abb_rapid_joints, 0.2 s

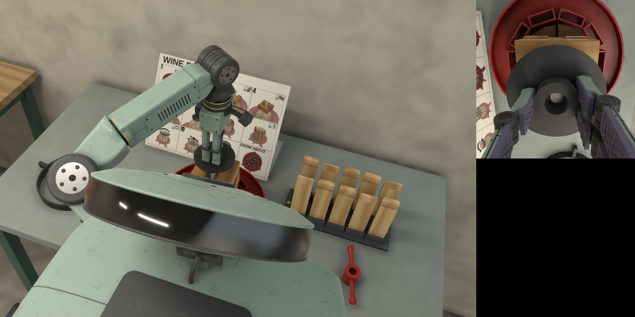R joints -79 111 65 105 63 107 56, 620 149 270, 0 0 -100, -100 1 0, 40. Torso joints 618. Base. Camera -132 -113 1068, 67 18 -72, 32 -95 6
MoveAbsJ [-78.6,110.8,65.2,105.1,62.7,106.5,55.5], vmax, fine, tool0;
g_MoveTo 39.6;
Set_torso [618.1];
Set_base [0.0,0.0,0.0];

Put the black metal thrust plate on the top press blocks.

MoveAbsJ [-79.2,108.7,67.0,107.9,64.5,104.6,54.8], vmax, fine, tool0;
g_MoveTo 30.1;
Set_base [-0.2,0.1,0.0];
